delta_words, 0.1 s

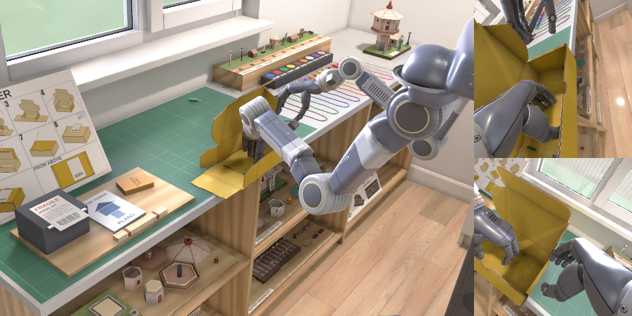R 198 702 1487, -32 94 -13, -89 -25 39, 46, tips 15 16 124, 21 77 125, 4 77 125, -12 78 122, -28 80 109. L 112 795 1361, 0 100 0, -10 0 -99, 48, tips 14 -15 125, 21 -78 126, 4 -79 126, -12 -79 122, -28 -82 109. Base. Camera 1572, 3 50 86, 100 -6 0

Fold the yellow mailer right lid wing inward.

R right 15 up 4 away 15 tipaway 1 ccw 6 tipright 4 open 4t500498500i500502500m500502500r500501500l500501500 L left 1 up 11 near 1 ccw 4 close 4t502496500i500499500m500501500r500500500l500500500 B500500500
